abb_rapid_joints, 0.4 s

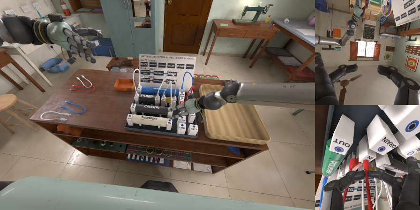R joints 99 45 -121 114 -30 -17 21, 574 -99 925, 44 41 -80, -63 77 4, 2, tips 0 -13 128, 23 93 136, 0 7 128, -23 94 136. L joints 94 81 -78 104 -26 55 -4, 535 244 1313, 22 -96 -16, 97 23 -2, 42, tips 0 31 129, 23 -103 129, 0 -29 131, -23 -103 129. Torso joints 757. Base. Head 6 50. Camera 127 9 1479, 63 6 -77, 10 -100 0
T_ROB_R: MoveAbsJ [98.9,44.7,-120.9,113.9,-30.0,-17.1,21.4], vmax, fine, tool0;
T_ROB_R: g_MoveTo 2.1;
T_ROB_R: Set_thumb [0.0,-12.9,127.7];
T_ROB_R: Set_index [23.0,93.1,136.5];
T_ROB_R: Set_middle [0.0,6.9,128.2];
T_ROB_R: Set_ring [-23.0,93.6,136.5];
T_ROB_L: MoveAbsJ [94.3,81.2,-77.7,104.1,-25.7,54.8,-4.1], vmax, fine, tool0;
T_ROB_L: g_MoveTo 42.2;
T_ROB_L: Set_thumb [0.0,31.0,129.2];
T_ROB_L: Set_index [23.0,-102.7,129.1];
T_ROB_L: Set_middle [0.0,-28.9,130.6];
T_ROB_L: Set_ring [-23.0,-102.6,129.2];
Set_torso [756.7];
Set_base [0.0,0.0,0.0];
Set_head [5.6,50.5];

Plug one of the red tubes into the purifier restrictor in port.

T_ROB_R: MoveAbsJ [97.0,43.7,-121.5,112.1,-28.9,-17.0,20.5], vmax, fine, tool0;
T_ROB_R: g_MoveTo 0.0;
T_ROB_R: Set_thumb [0.0,-8.2,127.2];
T_ROB_R: Set_index [23.0,92.9,136.7];
T_ROB_R: Set_middle [0.0,0.4,128.2];
T_ROB_R: Set_ring [-23.0,93.7,136.4];
T_ROB_L: MoveAbsJ [94.5,80.7,-77.7,103.5,-26.0,54.9,-4.2], vmax, fine, tool0;
T_ROB_L: Set_thumb [0.0,30.9,129.3];
T_ROB_L: Set_index [23.0,-102.8,129.4];
T_ROB_L: Set_middle [0.0,-29.3,130.1];
T_ROB_L: Set_ring [-23.0,-102.1,130.2];
Set_torso [755.5];
